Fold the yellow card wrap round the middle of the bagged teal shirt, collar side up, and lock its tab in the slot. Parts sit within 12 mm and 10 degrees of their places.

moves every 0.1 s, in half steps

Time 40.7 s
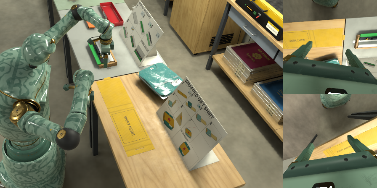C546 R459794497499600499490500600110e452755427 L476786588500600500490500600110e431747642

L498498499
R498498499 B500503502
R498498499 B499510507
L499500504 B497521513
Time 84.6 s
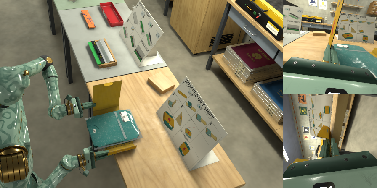C546 R491851475593501537511594469008e402851393 L467830544592500538538514408000e391796581

R502498501500500500500
hold
R500498500500500500492 L498498499500500500530
hold
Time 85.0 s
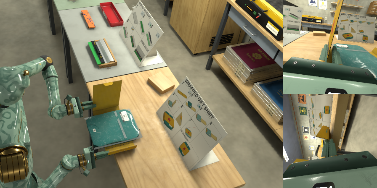C546 R491850475593501537511594469000e402851393 L467830544592500538538514408029e391796581

hold
hold
hold
R498498499494500498500 L492500497
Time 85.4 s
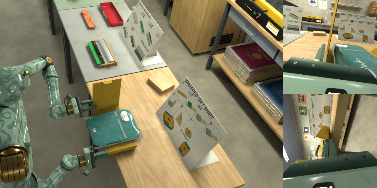C546 R491850475593501537511594469000e402851393 L466830544592500538538514408030e391796581

R497498501489500494500 L484498492
R497496501482500492500 L469498485496502499500
R499496502474500489500 L460500482492504497500
R499494502470500488500 L464502488479504493500
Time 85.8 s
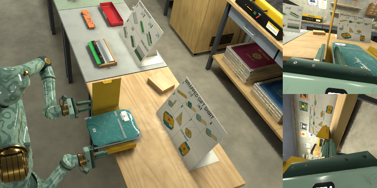C546 R491850475593501537518587454000e403851393 L460830541593500536536509407030e388798582

R499496502468500487500 L477504494464502488500
R497496501468500487500 L489506502451500481500e480516502
R499494502468500487500 L494508504446498478500e480516502
R499494504468500487500 L498510506444500479500e478516501
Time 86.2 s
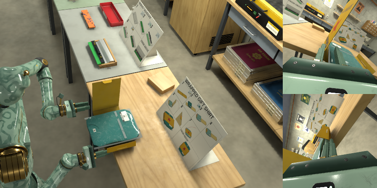C546 R491849476593501537525572435000e406851392 L457831541593500536534470411030e383801583

R499496504468500487500 L497510508444500479540e476514502
R497498503468500487500 L496510507444500479540e477514501
R499496504468498487500 L496508507444500479540e477514499
R497496503468498487500 L496508507444498479540e479514499
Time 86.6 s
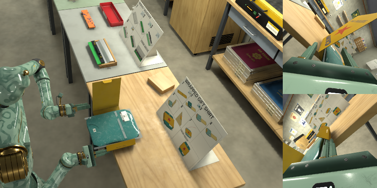C546 R490848477593501537531555422000e408850391 L457834543593500536528436429079e378804583

R497496503468500487500 L497508508444498479531
R497496503468500487500 L498508506444500479500
R499496504467500487500 L496510505444500479500
R499496504467498487500e523498495 L496510507444500479500e481512500
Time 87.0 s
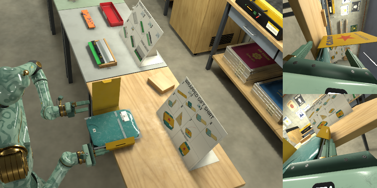C546 R490848477593501537535528411000e411850391 L456836544593501536513406467110e373808583

R499498504468498487500 L496508507444500479500e484508499
R498498506470500488500 L496508505446500480500e484510499
R496498505472500489500 L496508505451500481500e484510497
R497498503478500490500 L498506506463500485500e488508498
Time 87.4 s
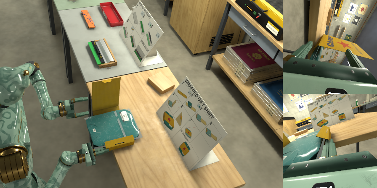C546 R489848478593501537537505407000e414850390 L456838546593500536499400505110e369810582

R500498500485500493500 L499502504475500492500
L498500499489500496500
L498500499
hold
hold
